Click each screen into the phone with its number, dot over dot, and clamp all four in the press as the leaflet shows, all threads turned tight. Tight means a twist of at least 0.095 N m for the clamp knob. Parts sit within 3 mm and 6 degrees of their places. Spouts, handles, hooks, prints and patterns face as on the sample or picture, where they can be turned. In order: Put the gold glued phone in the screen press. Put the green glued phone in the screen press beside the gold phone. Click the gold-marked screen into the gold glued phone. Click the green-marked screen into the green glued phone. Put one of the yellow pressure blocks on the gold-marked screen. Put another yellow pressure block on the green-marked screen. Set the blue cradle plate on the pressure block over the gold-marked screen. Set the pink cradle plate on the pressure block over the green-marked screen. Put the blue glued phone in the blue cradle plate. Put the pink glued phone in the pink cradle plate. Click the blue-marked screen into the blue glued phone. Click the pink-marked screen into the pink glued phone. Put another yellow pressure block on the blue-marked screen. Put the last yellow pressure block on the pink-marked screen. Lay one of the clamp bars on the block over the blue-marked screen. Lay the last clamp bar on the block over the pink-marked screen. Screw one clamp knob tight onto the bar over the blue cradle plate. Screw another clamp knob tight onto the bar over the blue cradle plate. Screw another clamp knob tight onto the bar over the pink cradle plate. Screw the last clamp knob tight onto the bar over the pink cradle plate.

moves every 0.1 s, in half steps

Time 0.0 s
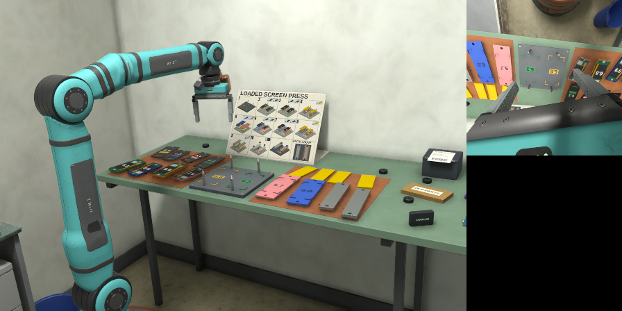C518 R477605664500600500403500523110

R498498499
B501496500
B504486500
B507471500
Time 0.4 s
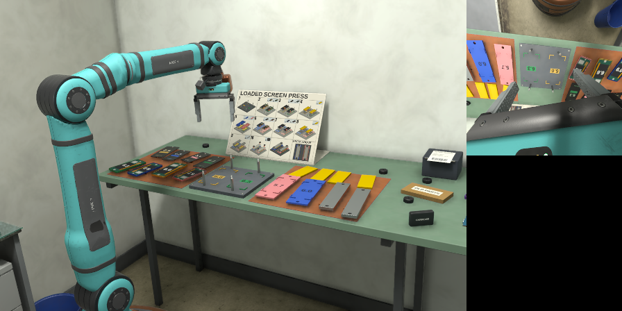C518 R480604665500600500403500523110

B510457500
B513447501
R501498496 B515442501
B515440500
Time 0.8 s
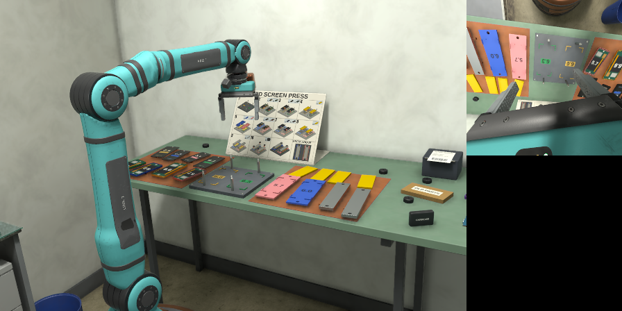C518 R503605665500600500403500523110

B514443500
B512449500
B510460500
B507473500
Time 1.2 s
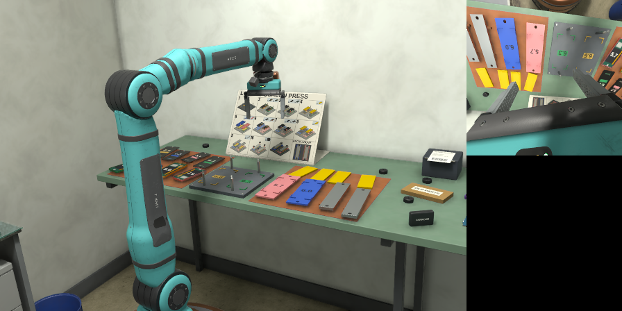C518 R523605665500600500403500523110

B503487500
hold
hold
hold
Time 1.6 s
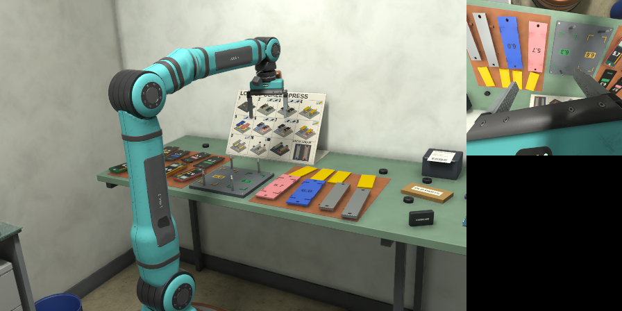C518 R524604665500600500403500523110

hold
hold
hold
R485500507500502500500
R466502518500504500500
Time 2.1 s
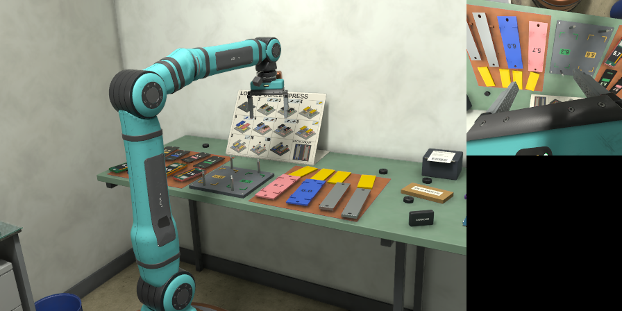C518 R525605665500600500403500523110

R441506537500506500500
R422508549500508500500
R405510561500510500500
R397510566500510500500
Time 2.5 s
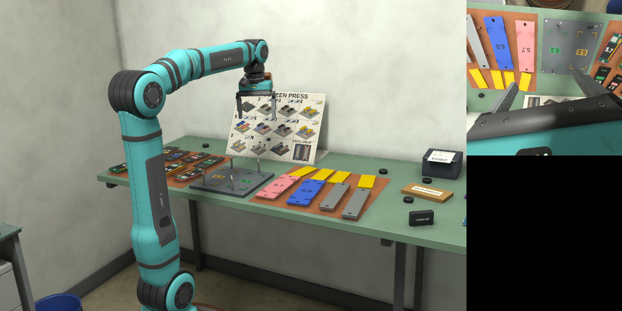C518 R513606673500600499404500527110

R394512569502512501500
R392512569502512501500
R392514569502512501500
R392512569500512500500
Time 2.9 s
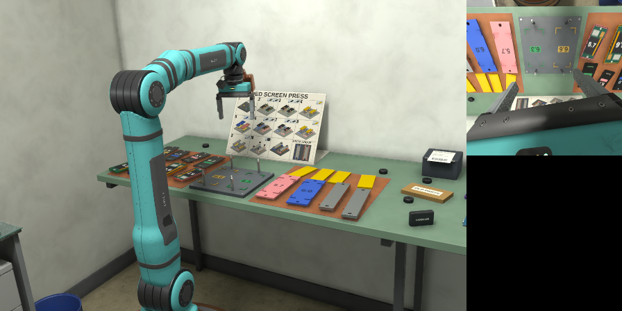C518 R494609685500600500406500534110

R392512569502512501500
R394512569502512501500
R394514569502512501500
R393514571499512502500
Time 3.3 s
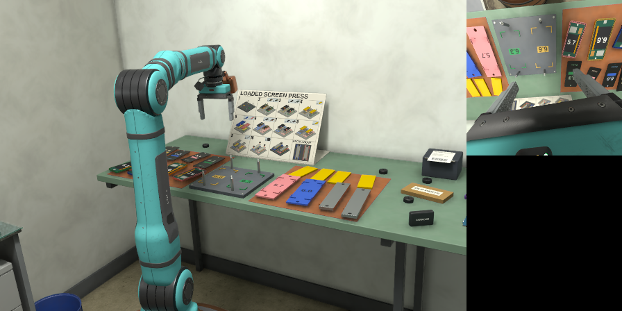C518 R476611698501600500409501541110

R393514571499510502500
R394512569501510503500
R394512569502512501500
R394512567502512501500
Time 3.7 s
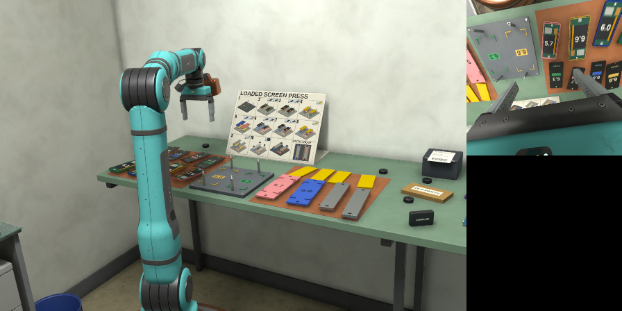C518 R457614710500600500412500547110

R400512565500512500500
R408512559502510501500
R427508547501508503500
R448504533501506503500
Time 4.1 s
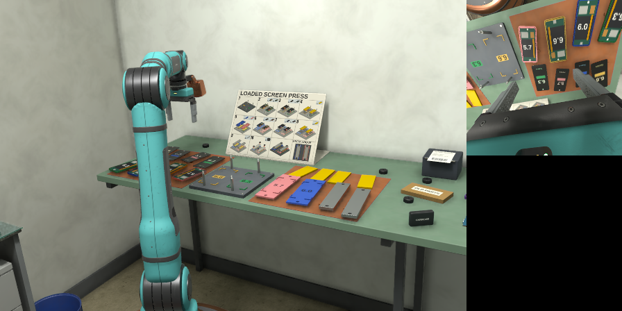C518 R440616721501600500415501553110

R473502516
hold
hold
R501498498
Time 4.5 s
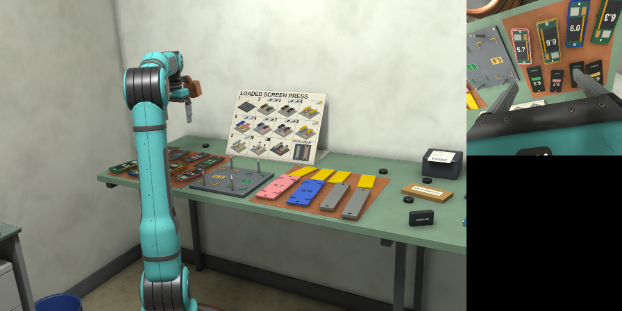C518 R437617723500600500416500554110

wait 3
R501496496
R501494496
hold
hold
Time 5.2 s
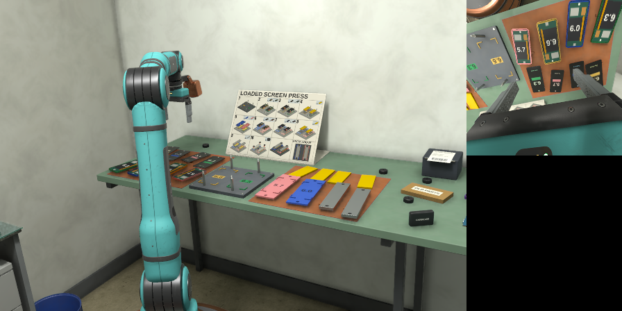C518 R437617723500600500416500554110

hold
R486508491500500500494
R470524483500502500488
R452550475501504498500
R443576470501504498493
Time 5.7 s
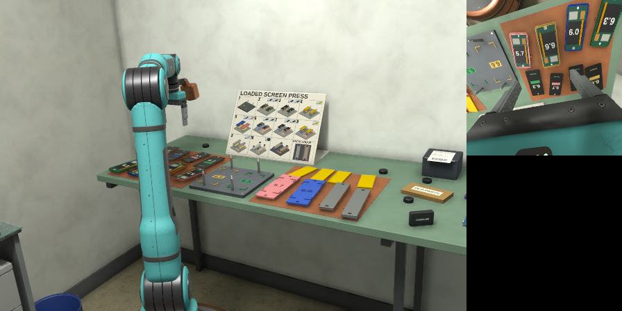C518 R433621721500600500416500555098

R444602472500504500500
R455618478500502500494
R469622485
R482616490
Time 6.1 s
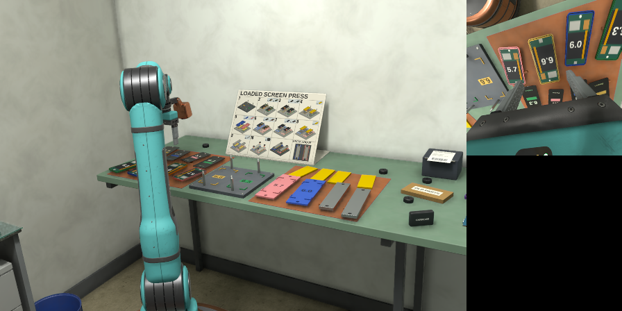C518 R424640718501600500417501556085

R492594493
R498568495
R501536496
hold
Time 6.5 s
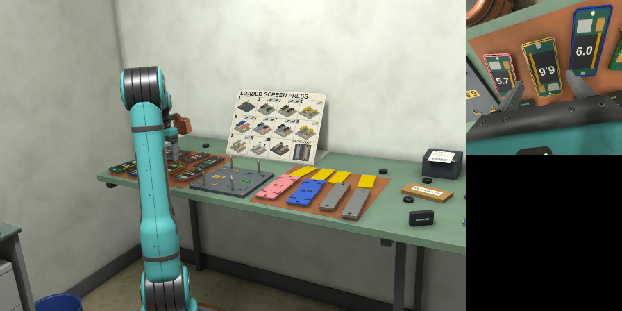C518 R423654717501600500417501556085

hold
R501496498500502500500
hold
hold
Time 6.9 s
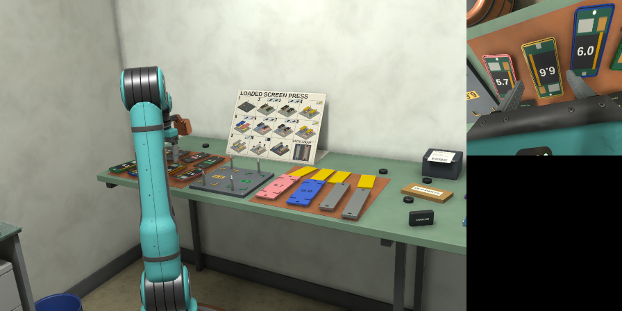C518 R423655717501600500418501557085

R501510503
R504522506
R506534508
R506538506
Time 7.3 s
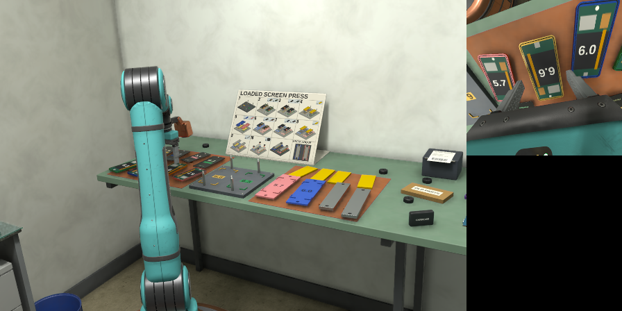C518 R423658718501600500418501557085

R505536504
R504532501501500503500
R502526501
R501522498
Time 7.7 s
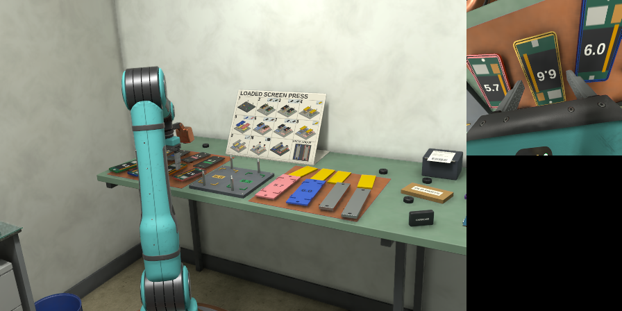C518 R424664719500600500418500557085

hold
hold
hold
R501498498
hold
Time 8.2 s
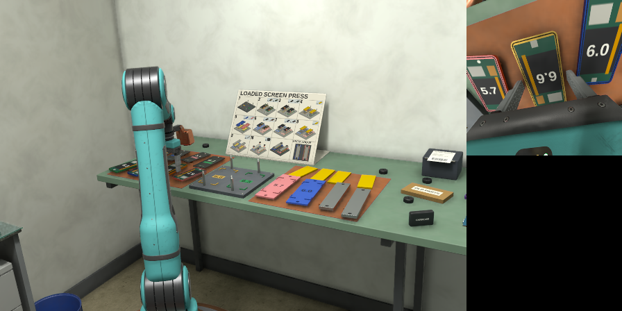C518 R424666719500600500418500557085

R501498498500500500483
hold
hold
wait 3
R503482497
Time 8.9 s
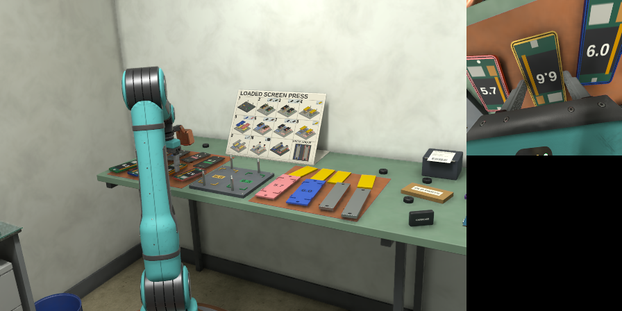C518 R424666719500600500418500557073

R511466493
R534452480
R558446465500498500500
R582448452
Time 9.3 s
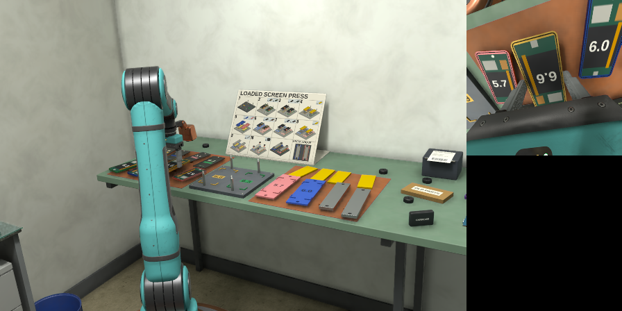C518 R429660716500600500417500556073

R595454444
R603460440501498498500
R606462439
R604462438
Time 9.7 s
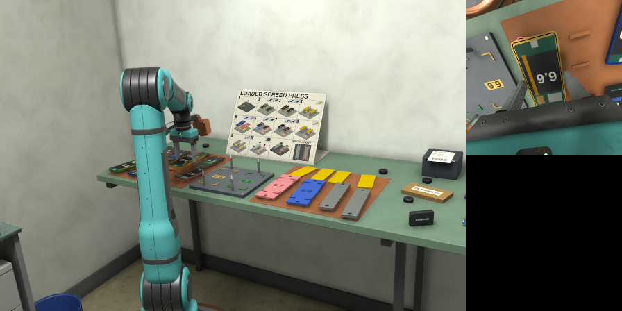C518 R446653706499600500417499555073

R604462438
R604464438500498500500
R603468440
R595490444
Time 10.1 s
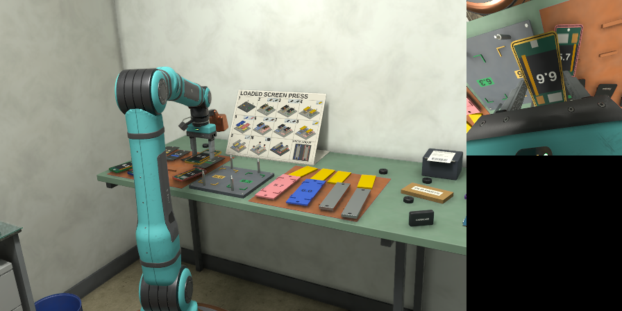C518 R464647696499600501416499555073

R585518451499498497500
R556554466
R527578482
R506576494
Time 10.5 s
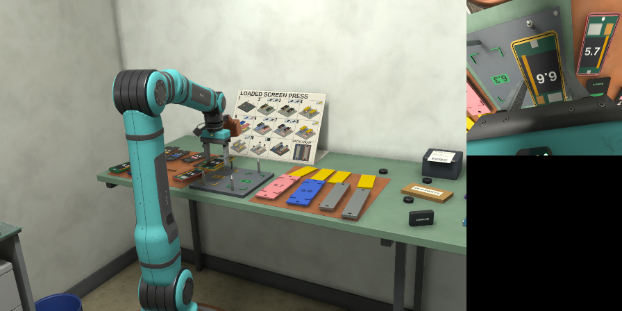C518 R475654689500600500416500554073

R501558498
R500530500
hold
hold
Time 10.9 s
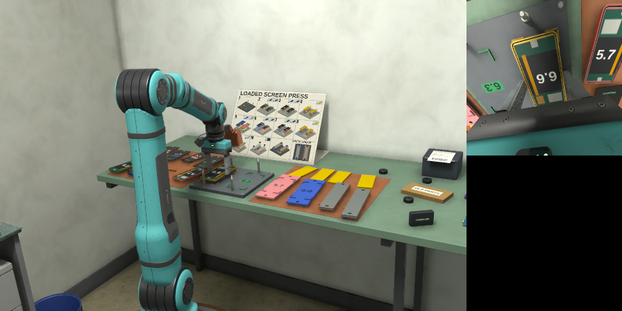C518 R475662689500600500416500554073

hold
hold
hold
R498496499
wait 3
R498506499
R498514499
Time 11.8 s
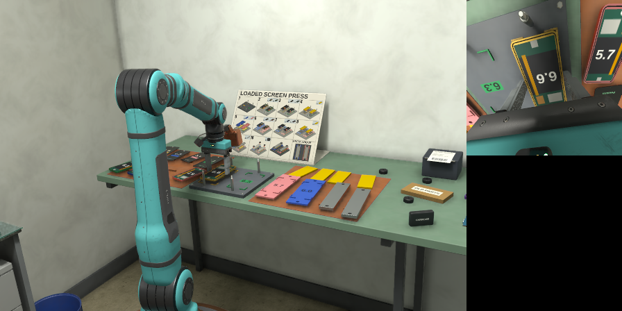C518 R475662690500600500416500554073

R498520499
R499516497
hold
R499502497
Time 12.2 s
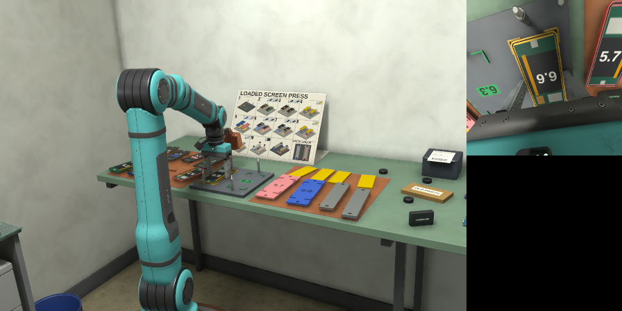C518 R475666690500600500416500554073

hold
hold
R500500500500500500511
hold
hold
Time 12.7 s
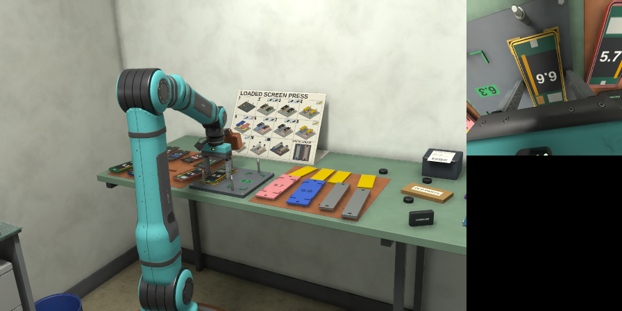C518 R475666690500600500416500554084

hold
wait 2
R494480500
R484464505
R453458520500504500500
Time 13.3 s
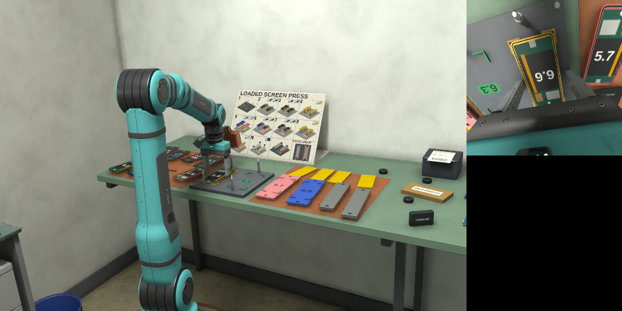C518 R474662690500600500416500554084

R420464536500506500500
R393476552500508500500
R381484557500508500500
R376490559500510500500
